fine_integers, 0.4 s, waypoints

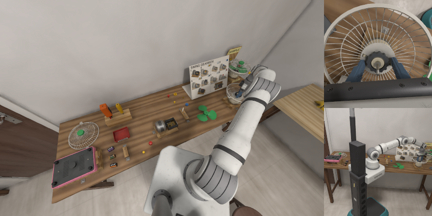R 756 -260 123, 0 0 -100, -92 39 0, 62. Base. Head 17 56. Camera -8 171 795, 54 17 -82, 30 -96 0
75576,-25995,12349,-17410,26147,11,6231,0,0,0,2998,9698

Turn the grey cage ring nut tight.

75577,-26025,12371,-27018,16039,21,6231,11,0,-7,2996,9697
